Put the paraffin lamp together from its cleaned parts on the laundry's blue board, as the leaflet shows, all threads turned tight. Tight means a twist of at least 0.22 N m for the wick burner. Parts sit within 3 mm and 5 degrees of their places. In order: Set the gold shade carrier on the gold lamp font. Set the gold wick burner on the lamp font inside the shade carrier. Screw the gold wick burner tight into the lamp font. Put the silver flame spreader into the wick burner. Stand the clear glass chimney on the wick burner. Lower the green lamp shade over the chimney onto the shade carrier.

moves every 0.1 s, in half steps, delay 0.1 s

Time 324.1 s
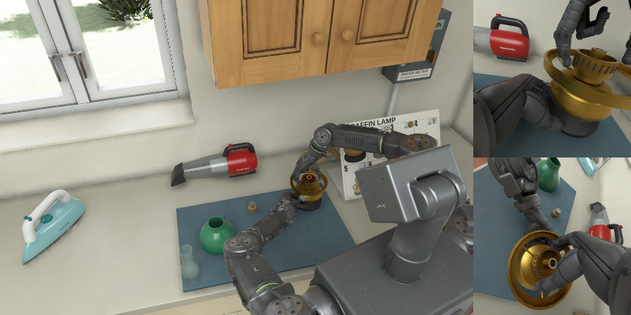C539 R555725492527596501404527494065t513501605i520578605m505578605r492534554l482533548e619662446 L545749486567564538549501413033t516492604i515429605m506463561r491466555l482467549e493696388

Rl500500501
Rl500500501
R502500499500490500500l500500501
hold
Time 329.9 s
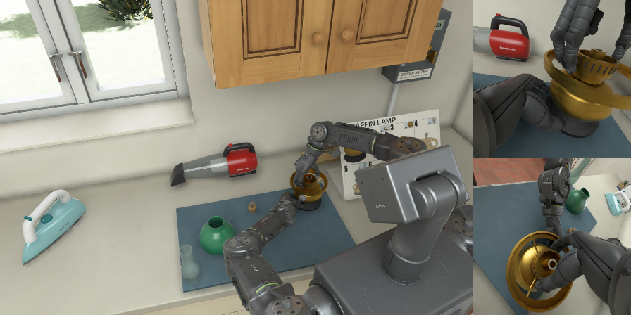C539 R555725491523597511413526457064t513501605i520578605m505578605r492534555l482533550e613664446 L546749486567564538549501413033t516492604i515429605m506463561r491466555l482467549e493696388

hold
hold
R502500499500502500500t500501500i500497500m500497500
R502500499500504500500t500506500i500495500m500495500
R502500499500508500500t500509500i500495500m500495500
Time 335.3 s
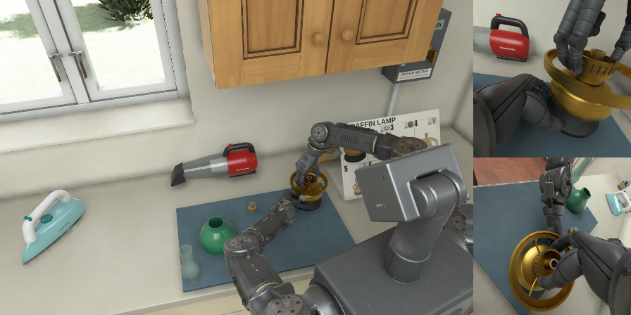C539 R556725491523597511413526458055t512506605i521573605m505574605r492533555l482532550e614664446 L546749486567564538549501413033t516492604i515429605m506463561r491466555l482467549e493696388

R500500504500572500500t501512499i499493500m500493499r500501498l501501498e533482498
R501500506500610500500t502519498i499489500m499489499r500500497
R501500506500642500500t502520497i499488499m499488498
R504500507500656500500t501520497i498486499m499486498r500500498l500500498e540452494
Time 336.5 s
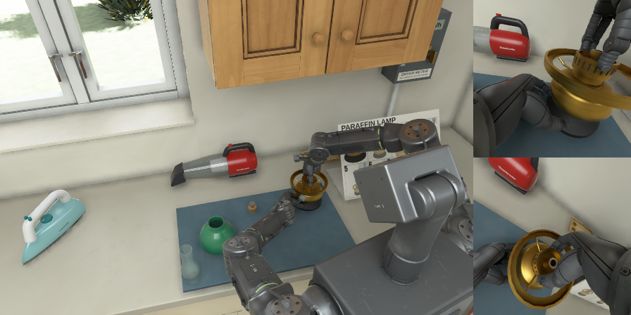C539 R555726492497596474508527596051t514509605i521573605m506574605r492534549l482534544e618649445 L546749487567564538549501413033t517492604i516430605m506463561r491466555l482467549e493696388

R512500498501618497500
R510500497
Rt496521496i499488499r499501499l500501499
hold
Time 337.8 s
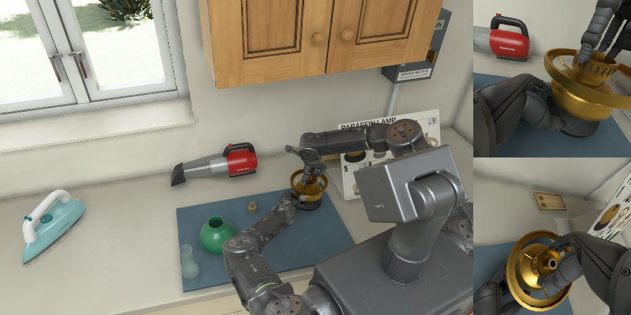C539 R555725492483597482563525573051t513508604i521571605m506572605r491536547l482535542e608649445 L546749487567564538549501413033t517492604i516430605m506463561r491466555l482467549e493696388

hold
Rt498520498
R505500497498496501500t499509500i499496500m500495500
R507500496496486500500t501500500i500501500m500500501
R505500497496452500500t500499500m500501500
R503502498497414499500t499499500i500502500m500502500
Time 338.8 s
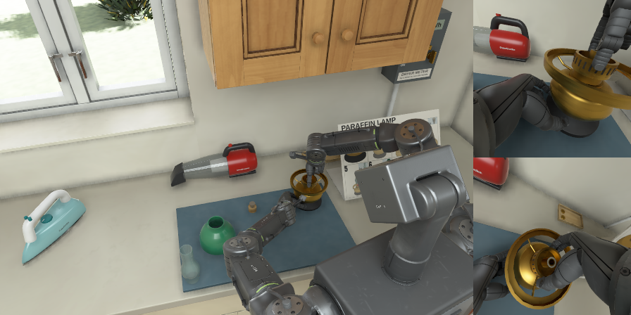C539 R556726492495596474518527595058t512505605i521575605m506575605r491536547l482535542e615649445 L546749486567564538549501413033t517492604i515429605m506463561r491466555l482467549e493696388

R496498500501360502500i499502500m499502500r500499504l500499503e540524498
R497500499501360502500i499500500m499499500r500499506l501499505
R497500499501360502500
R496500497501360502500i500499500r500499504l501499503
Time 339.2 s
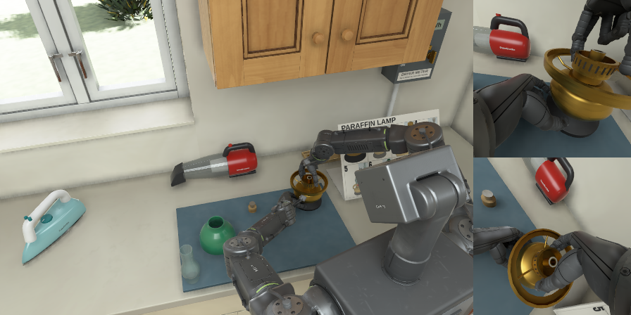C539 R556726491514596477449527582065t513501605i520579605m505578605r491534551l481534546e622652445 L546749486567564538549501413033t517492604i515429605m506463561r491466555l482467549e493696388

R498500497501360502500r500500502l500499502
R500500496501368502500l500500501e478540505
R500500496501400502500r500500501l500500501
R498500497
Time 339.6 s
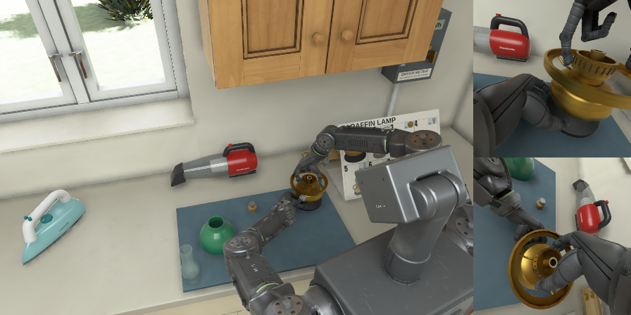C539 R556726492526596492407527526064t512501605i520578605m505577606r491534555l482533550e622659445 L546749486567564538549501413033t517492604i515429605m506463561r491466555l482467549e493696388

hold
hold
hold
hold
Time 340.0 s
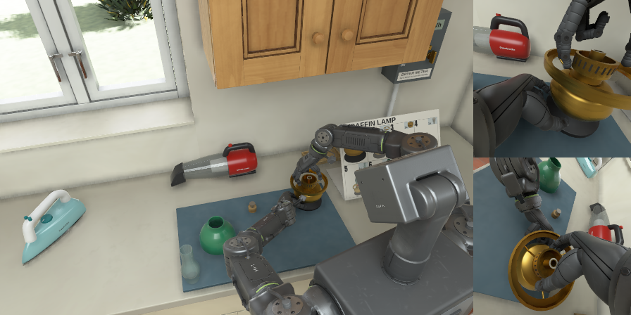C539 R555726491526597499403526502064t512501605i520578605m505577606r492534556l482533550e620661446 L546749487567564538549501413033t517492604i515429605m506463561r491466555l482467549e493696388

R500500500500502500500t500502500i500496500m500498500
R500500500500504500500t500507500i500494500m500495500
R500500500500508500500t500509500i500494500
R502500499500512500500t500504500i500494500m500495500
R503500501500520500500t500503500i500500501m500501500
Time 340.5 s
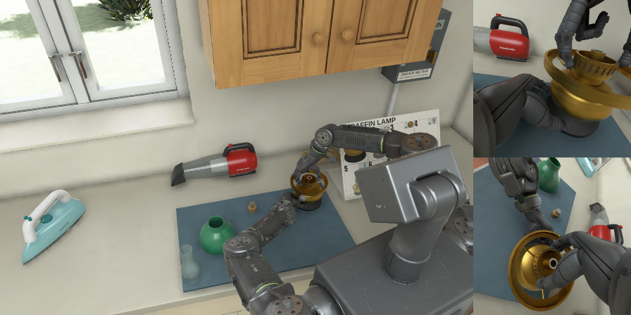C539 R555726491526597499403526503055t513506605i520573605m505575606r492534556l482533550e620661446 L546749487567564538549501413033t517492604i515430605m506463561r491466555l482467549e493696388

R503500501500534500500t501505500i499496500m500496499r500500499
R502500503500570500500t501514499i499492500m500492499r500500497l501500498
R502500503500608500500t502520497i498487499m500488498
R503500505500636500500e507452496
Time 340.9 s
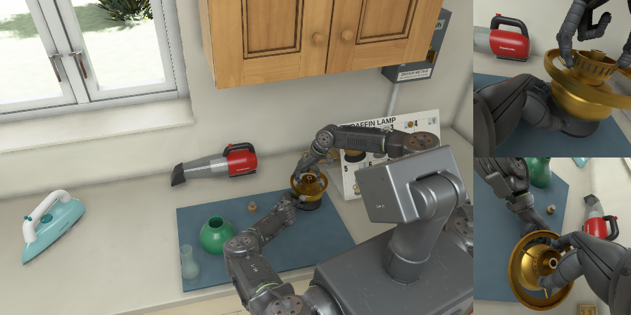C539 R555726491526597494405526519053t512508605i521573605m505574605r492534555l482533550e622660445 L546749487567564538549501413033t517492604i515429605m506463561r491466555l482467549e493696388

R505500504500652500500t501520497i498486499m500487498r500500498l501500498
R506500503500658500500r500500498
R508500502500660500500r500500498l500500498e461454499
R508500502502660499500r500500498l500500498e455480502
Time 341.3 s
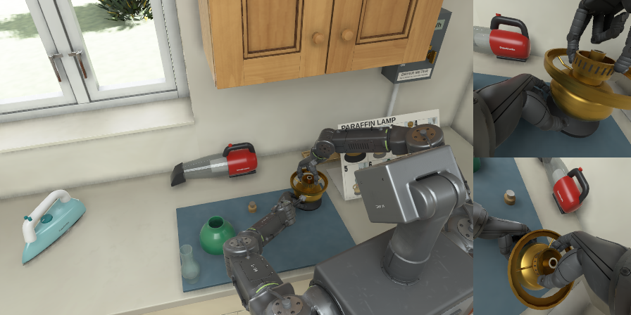C539 R555726491515596478444527578051t513509605i520573605m505574605r492534552l483533547e622653445 L546749487567564538549501413033t517492604i515430605m506463561r491466555l482467549e493696388

R510500501502660499500
R511500499502660499500r500500498l500500498e436498504
R510500497501654497500
R508498498501614497500
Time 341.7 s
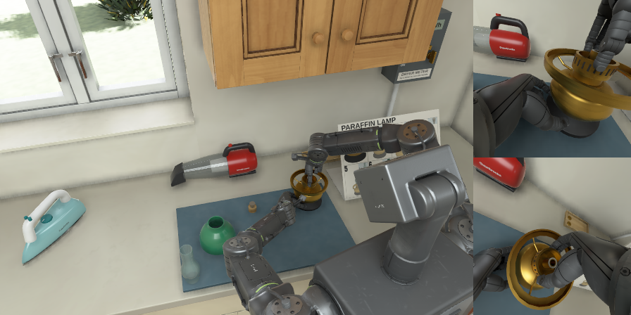C539 R555726492493596474521527594051t514509605i521573605m505573605r492534550l482533545e615650445 L546749487567564538549501413033t517492604i516430605m506463561r491466555l482467549e493696388

Rt498521497m500489499r500501499l500501499
hold
hold
R503500498498504501500
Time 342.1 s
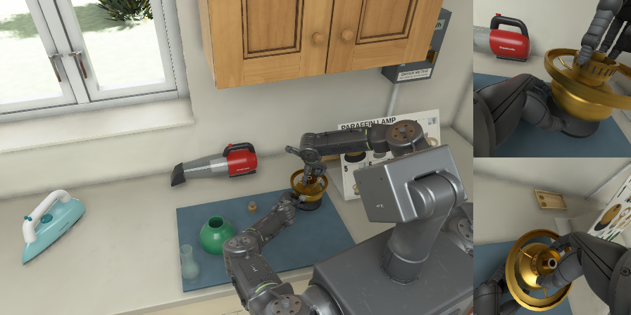C539 R556726492483597481563525573051t515508605i521571605m506572605r492534548l482534544e609650445 L546749487567564538549501413033t517492604i516430605m506463561r491466555l482467549e493696388

Rt497522497i499488499m500491498r500501499l500501499
hold
R502500499500500500500
hold
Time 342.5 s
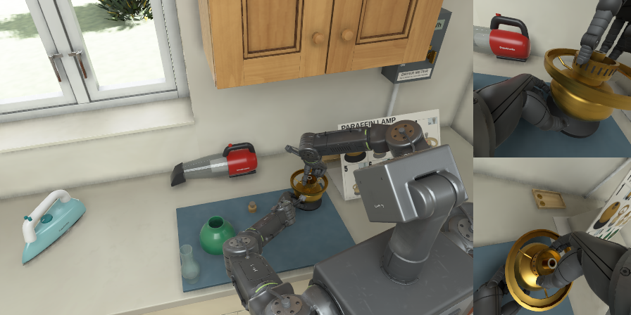C539 R556726492483597481565525572051t514508605i521571605m506572605r492535548l482535543e609650445 L546749487567564538549501413033t517492604i516430605m506463561r491466555l482467549e493696388

hold
hold
R502498499498494501500t498519497i498491499m500492499r500501500
R502498499498484501500t499508500i499496500m500497500
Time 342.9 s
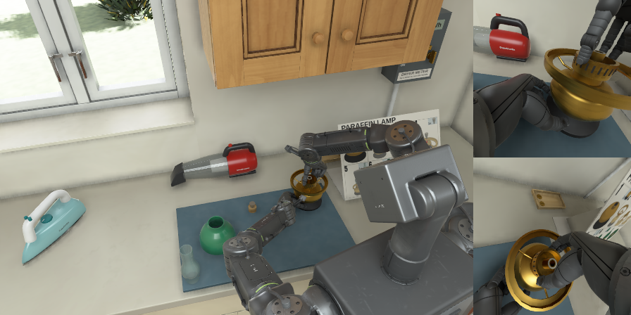C539 R556726492483597482565525572051t514507605i521571605m506572605r492535547l482535543e608650445 L546749487567564538549501413033t517492604i516430605m506463561r491466555l482467549e493696388

R502498499502444499500t500499500i500501500m500501500r500499500
R499498498505400497500t500499500m500501500r500499500e543492499
R496498497510364497500t499499500i500502500m500502500
R494498497512346498500t499498500i500502500m500502500e571496495
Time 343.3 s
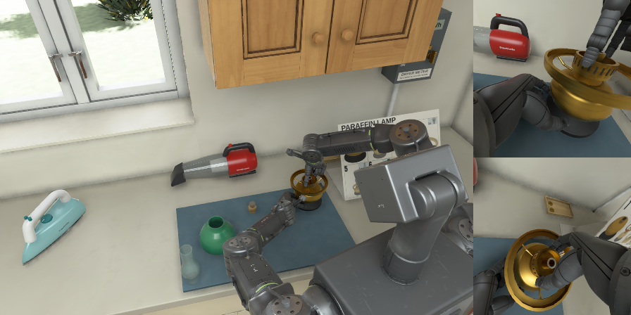C539 R556726492490597479541524588055t515505605i521573605m506573605r492535547l482535543e611649445 L546749487567564538549501413033t517492604i516430605m506463561r491466555l482467549e493696388

R495500496514340501500t499496500i500505500m500505500
R494500494516338505500i499505500r500498502l501498502e574514493
R497500495514340508500t499497500i499503500r500499505l500499504
R498498497513346511500r500500504
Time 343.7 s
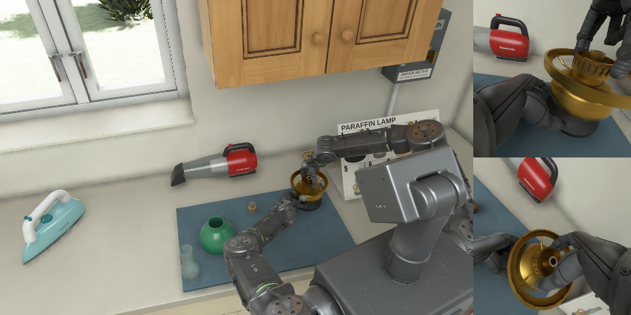C539 R556726491507598484462518591063t513502605i521578605m506578605r492534548l482534544e622650444 L546749486567564538549501413033t517492604i516429605m506463561r491466555l482467549e493696388

R500498500510386510500r500500503l500500502
R499496503509430509500i500499500r500500502l501499504
Rr500500504
Rr499500503
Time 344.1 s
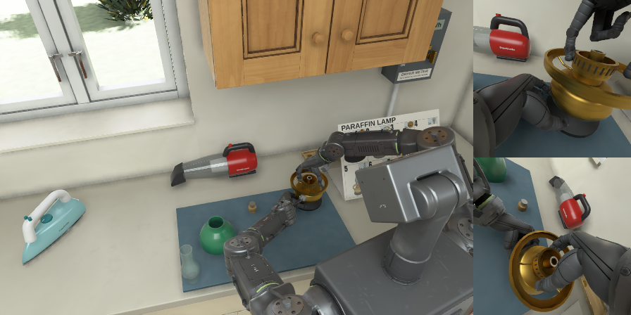C539 R556726491509599494417511555065t513501605i520578605m506578605r492534553l482533548e630655444 L546749487567564538549501413033t517492604i516429605m506463561r491466555l482467549e493696388

hold
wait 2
Rt500501500i500498500m500498500
R500500500500502500500t500504500i500495500m500495500
hold
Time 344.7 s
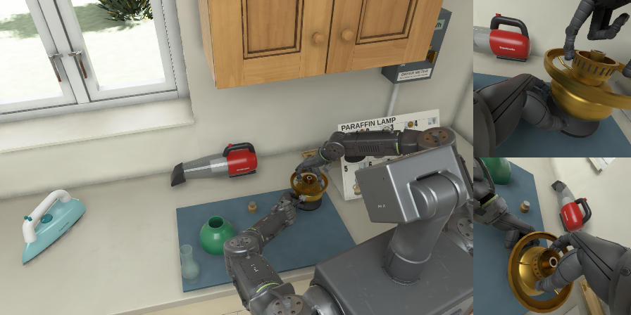C539 R555726491509599495415510552063t513501605i520576605m506577605r491534555l482533550e630656444 L546749487567564538549501413033t517492604i516429605m506463561r491466555l482467549e493696388

R499500498500504500500t500504500i500495500m500495500
R499500498500506500500t500504500i500495500m500495500
R501500497500508500500i500499500m499500500
R502500499500512500500t500504500
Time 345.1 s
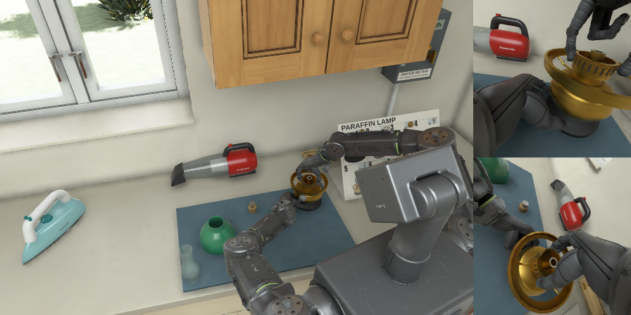C539 R555726491509599494417510554054t513506605i520572605m506573605r491534555l482533550e630655444 L546749487567564538549501413033t517492604i516430605m506463561r491466555l482467549e493696388

R502500499500518500500m500501500
R503500501500530500500t500504500e491482500
R500500500500542500500i499500500
R500500500500550500500t501515498i499491500m500492499r500500499l500500499
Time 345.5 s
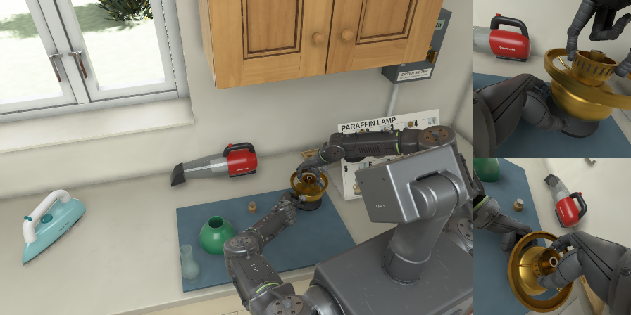C539 R556726491508599493423510563053t513508605i521573605m506575605r491534555l482533550e630654443 L546749487567564538549501413033t517492604i516430605m506463561r491466555l482467549e493696388

R500500500500552500500t502531492i498481498m499483496r500500498l500500498
R501500502500554500500t504544484i498474496m499476494
R501500502500554500500r500500498l501500498
R501498502500556500500t505544483i497473495m500476494r500500498l501501498e472486504
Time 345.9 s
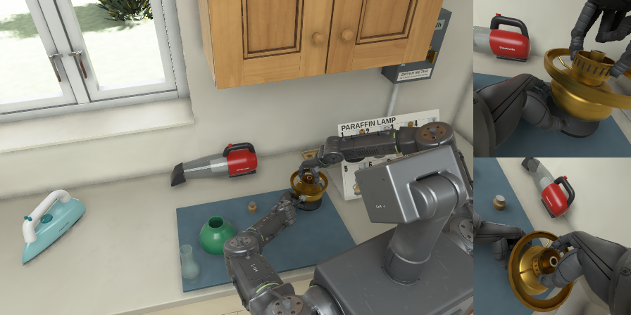C539 R555726491506599491443510582048t513511605i521571605m505572605r491534553l482533548e628651444 L546749487567564538549501413033t517492604i516429605m506463561r491466555l482467549e493696388

R501500502500556500500r500500498
R501500502500556500500t505544482r500500498l500500498
R501500502500554500500
R501500502500554500500r500500498l500500498
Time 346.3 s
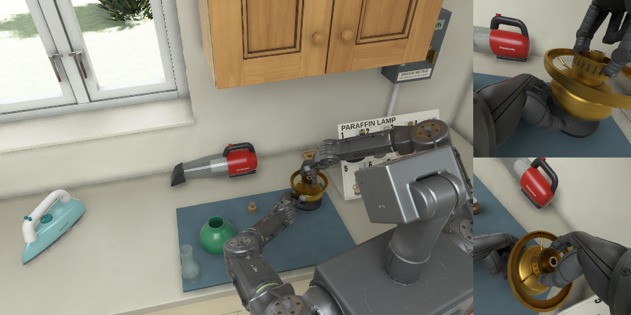C539 R555726491503599490469510595048t513511605i522571605m505572605r491534551l482533546e625649444 L546749487567564538549501413033t517492604i516429605m506463561r491466555l482467549e493696388

R501500502500554500500
R503500501500556500500t504541485i496476496m500479495r500501498l500501498
R503500501499556498500t505545482i496474495m500477494r500501498
R503500501499556498500t506545482e463498502
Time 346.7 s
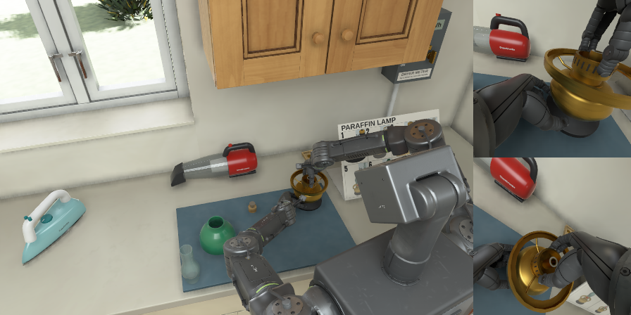C539 R555726492500599490497510599048t512511605i522571605m506572605r492534549l482534544e621649445 L546749487567564538549501413033t517492604i516429605m506463561r491466555l482467549e493696388

R503500501499556498500r500501499l500501499
R504500500500556500500t508545482
R504500500500554500500
R504500500500544500500t512545482r500501499
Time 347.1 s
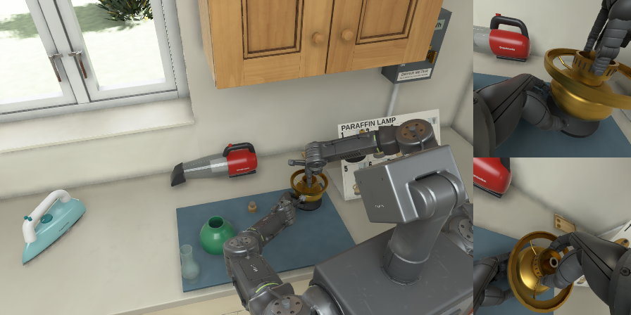C539 R555726492497599490526510596047t508511604i523570606m507572605r492535548l482535543e615649445 L546749487567564538549501413033t517492604i516430605m506463561r491466555l482467549e493696388

R502500499500498500500 L502500499500500500500
Rt516545481m497476493
hold
Li498500500
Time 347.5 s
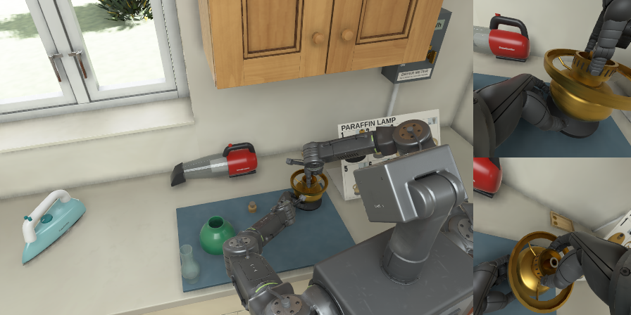C539 R555726492496600491529510595047t508510604i523569606m506572605r492536547l482535543e614650445 L546749487567563538549501413033t516492604i514430605m506463561r491466555l482467549e493696388

hold
Rt514546481i495475494 L499498498500500500500
hold
hold
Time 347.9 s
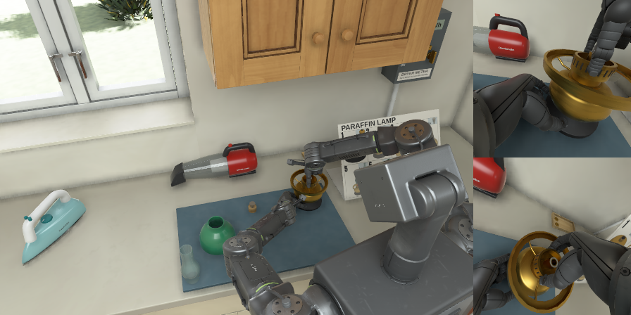C539 R555726492497600491527510596048t510510604i522569606m506571605r492536547l482535543e615650445 L546749487567563538549501413033t515492604i514429605m506463561r491466555l482467549e493696388

hold
hold
Rt515546481i495475494m498477494 L501498497
hold
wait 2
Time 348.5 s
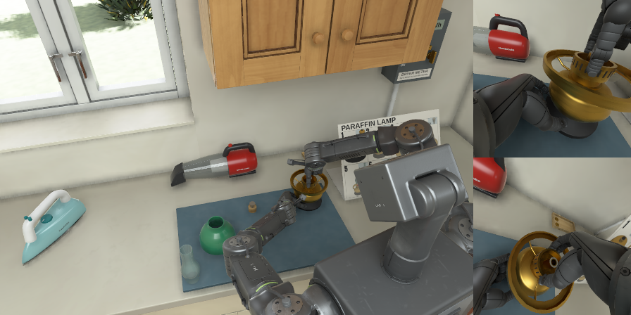C539 R555726492496600491527510596048t511510604i522570605m505571605r492536547l482535543e615650445 L546748487567563538549500413032t514491604i513429605m506463561r491466555l482467549e493696388

Rt510530493i497484498m500486498 Lt499500500l500500501
Rt502505500i499497500m500498500 Lt499501500i500499500
Rt500499500i500501500m500501500 Lt499503500i500498500m500500501r500500501
Rt500499500i500502500m500502500
Rt501499500i500502500m500502500 Lt499503500i500498500
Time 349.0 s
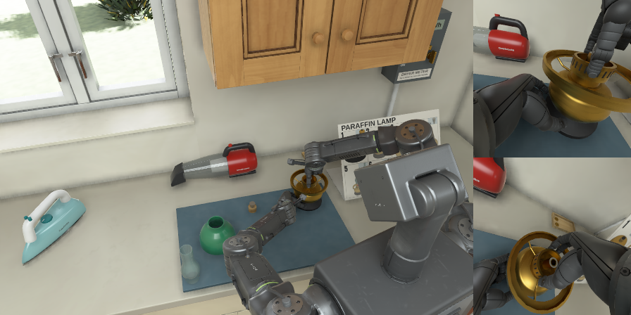C539 R555726492496600491527510596052t510507604i522571605m504572605r492536547l482535543e615650445 L546748487567563538549500413033t513492604i513428605m506463562r491466555l482467550e493696388

Rt501499500i500502500m500502500 Lt499503500
Rt502493499i499506500m500507500r500500501l500500501 Lt499503500
Rt502489499i498510500m501511500r500499503l500499503
Rt501493500i498507500m501508500r500497504l501498504
Rt501498501i499502500m501503500r500499505l501499504 Lt499500500
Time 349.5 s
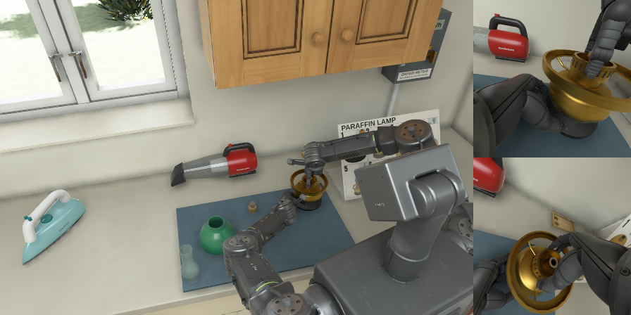C539 R555726492496599491528510595065t512501604i522578606m504579606r492535548l481535544e615650445 L546748487567563538549500413037t513495604i513427605m506463562r491466555l482467550e493696388

R501490497i499498500m500498500 L494494494t500499500
R501470497t500502500m500496500r500500503l500500503 L482486487
R501446497l500500501 L468476479
R503424498501500502500r500500502l500500501 L458464473
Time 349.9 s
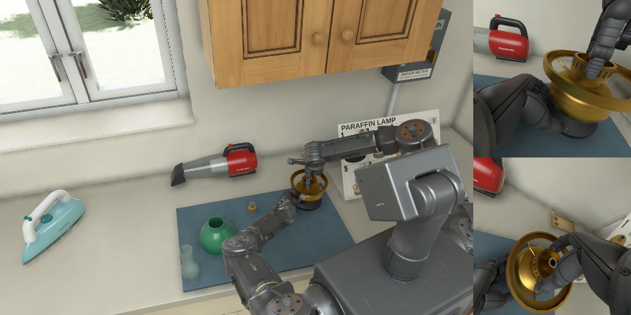C539 R555725492496599491528510595068t513499605i520579606m505581605r492534553l482533548e615649445 L546748487567564538549501413037t513495604i513427605m506463562r491466555l482467550e492696388

R513402499502496503500l500500501 L448458467500498500500
R530380504503494510500e557448482 L435456465500492500500
R548360508506490515500r500500501e579444474 L419460460498482501500e425484464
R560350510506488519500 L398470456498466501500e426498449
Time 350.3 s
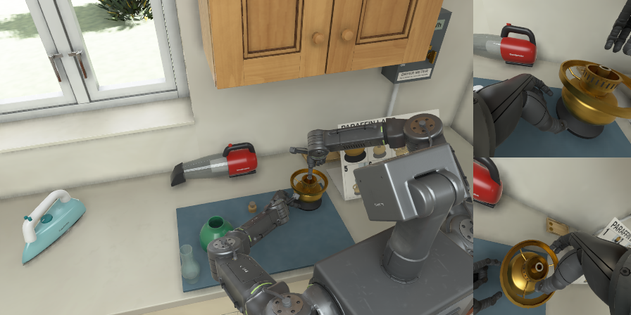C539 R557712492495599491527510596067t512500604i520579606m505579605r492534555l482533549e620644444 L538742483567564539550501414037t513495604i513427605m506463562r491466555l482467550e482693385

R576352513508482527500 L378478453499450503500e432510444
R595366518511474540500 L368484452499434503500e445518441
R614394524512466551500 L366486453498428501500e457520446
R629430527512458562500 L367486455497430502500e463514454
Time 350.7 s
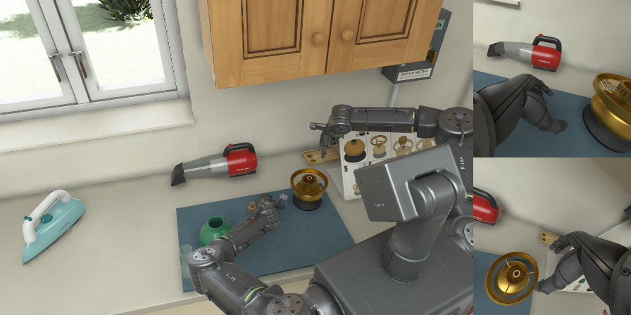C539 R567690495482598494517509598067t512500604i520579606m505579605r492534555l482533550e638637437 L521739477556565552568500427037t513495604i513427605m506463562r491466555l482467550e470694376

R640464530508456569500 L381492463497440502500e473510464
R649488534506456572500 L411504480498456501500e490508483
R647496538506460568500 L443514497500472500500
R632498536504468557500 L471514505500484500500
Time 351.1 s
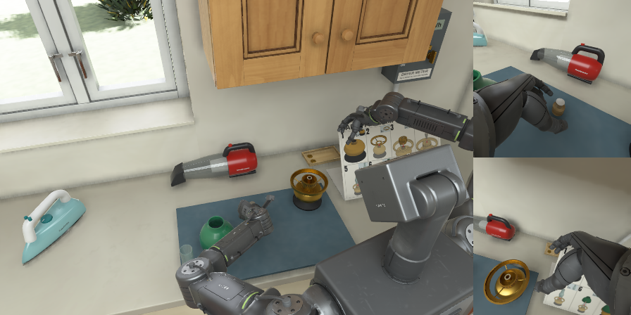C539 R586681499452587490491507599067t512500604i520579606m505579605r492534555l482533550e662648426 L502737472535566566588500453037t513494604i513427605m506463562r491466555l482467550e465695370

R602496528504478541500
R563494515502486524500
hold
hold
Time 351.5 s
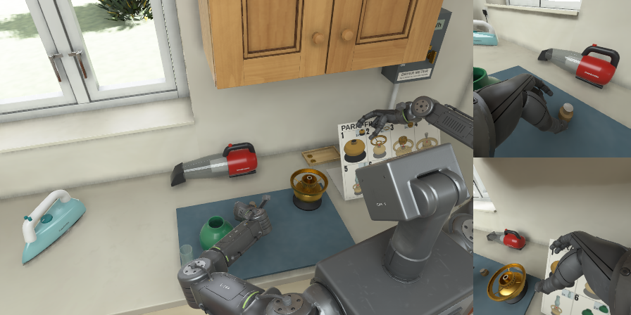C539 R604681504433572482476501597067t512500604i520579606m505579605r492534555l482533550e669655420 L498739473531566568591500459037t513494604i513427605m506463562r491466555l482467550e466696370

hold
hold
hold
hold
hold
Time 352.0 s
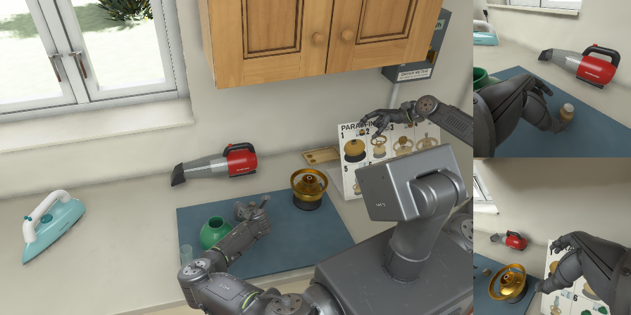C539 R605680504432571482475501597067t512500604i520579606m505579605r492534555l482533550e669655420 L498739473531566568591500459037t513494604i513427605m506463562r491466555l482467550e466696370

R496498493
R495498491
hold
hold
hold
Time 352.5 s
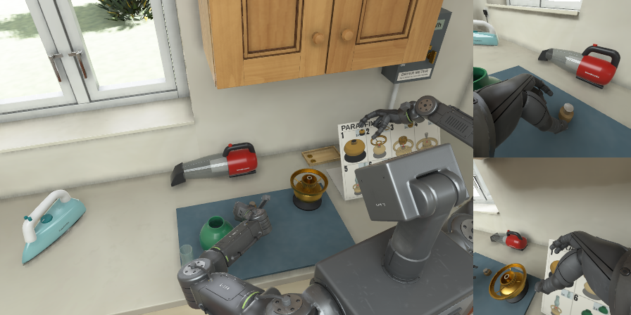C539 R604680504432571482475501597067t512500604i520579606m505579605r492534555l482533550e669655420 L498739473531566568591500459037t513494604i513427605m506463562r491466555l482467550e466696370

L502500499
L507512512t500495500i500505500
L513524527
L516534537502502499500i500505500
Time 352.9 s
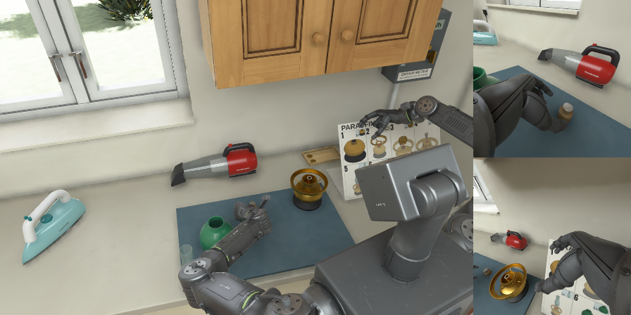C539 R604680504432571482475501597067t512500604i520579606m505579605r492534555l482533550e669655420 L498740474531566568591500459034t513492604i513429605m506463562r491466555l482467550e467697371

L520536539t500496500i500505500
L513526527t500496500
L508514514t500495500i500505500
Lt501482497i502518496m500500498r500500498l500499499
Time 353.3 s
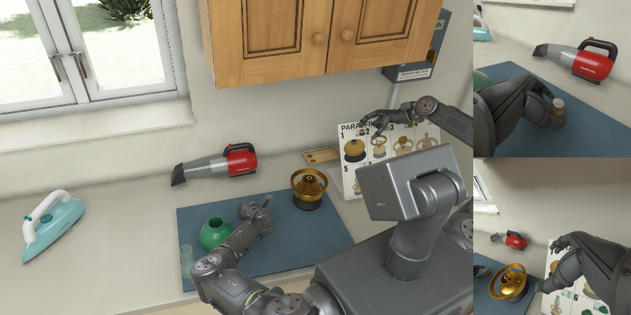C539 R605680504432571482475501597067t512500604i520579606m505579605r492534555l482533550e669655420 L501745480532566568591500458026t513488604i513435605m506463562r491466555l482467550e473699375

Lt500498500i500503500m499500500r500501500l500500501
Lt499503500i499496500l500500501
Lt499508501i498490501m500500501r500500501
Li499494500
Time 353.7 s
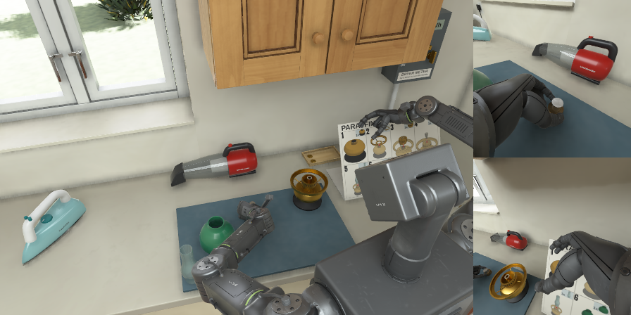C539 R604680504432571482475501597067t512500604i520579606m505579605r492534555l482533550e669655420 L501745480532566569591500458020t513483604i513439605m505463562r491467555l482467550e474699375

Lt500496500i500504500
Lt500494500i500504500
Lt500494500i500504500
Lt500496500i500504500
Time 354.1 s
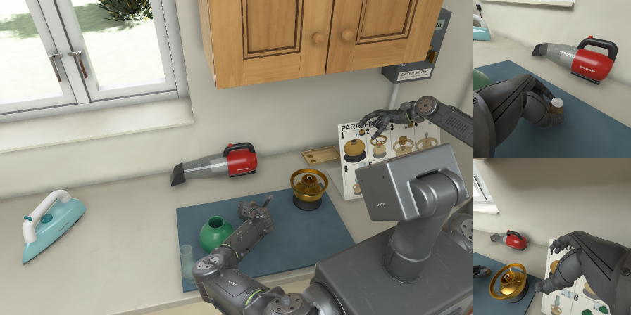C539 R604680504432571482475501597067t512500604i520579606m505579605r492534555l482533550e669655420 L501745480532566569591500458017t513481604i513439605m505463562r491466555l482467550e474699375

Lt500496500
Li500504500
Lt500496500i500504500
Lt500496500i500504500
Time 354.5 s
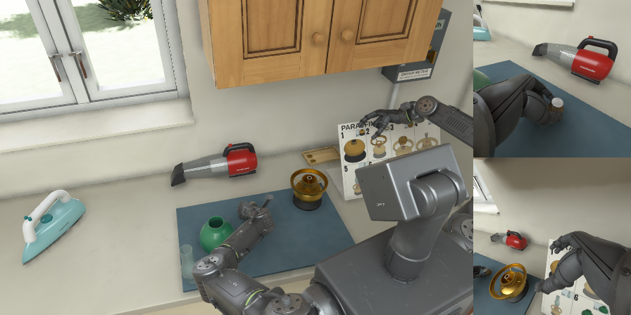C539 R604680504432571482475501597067t512500604i520579606m505579605r492534555l482533550e669655420 L501745480532566569591500458011t513477604i513443605m505463562r491466555l482467550e474699375

Li500504500
Lt500496500i500504500
Lt500496500i500499500
Lt500496500
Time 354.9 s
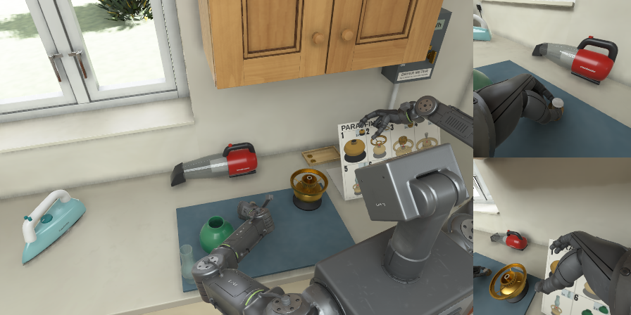C539 R604680504432571482475501597067t512500604i520579606m505579605r492534555l482533550e669655420 L501745480532566569591500458006t513473604i513446606m505463562r491466555l482467550e474699375

Lt500499500i500503500
Lt500496498i501510498m500500499r500500499l501500499
Lt500495498i501511497m500500497r500500497l501500498
Lt501494498
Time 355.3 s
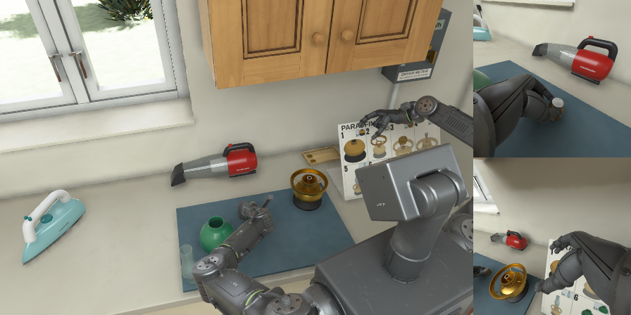C539 R604680504432571482475501597067t512500604i520579606m505579605r492534555l482533550e669655420 L501745480532566569591500458004t513471604i513447606m505463562r491466555l482467550e474699375

Lt501493498i501508498m500500497l501500498
Lt501492498m500500497r500500498l500500498
L501492497i501508498r500500498
L501474497i502509497m500500497r500500498l500500498
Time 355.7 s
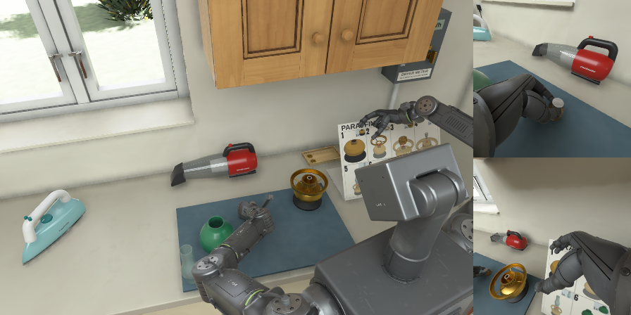C539 R604680504432571482475501597067t512500604i520579606m505579605r492534555l482533550e669655420 L501745480532566569591500458003t513471604i513447606m506463558r492466552l482467547e474699375

L501452497i502510497r500500498e486476508
L506430499500502500500t501492498m500500498r500500498l501499498
L517412502500506500500m500500498r500499498
L538394506500512500500t502491497m500500498r500499498l500499498
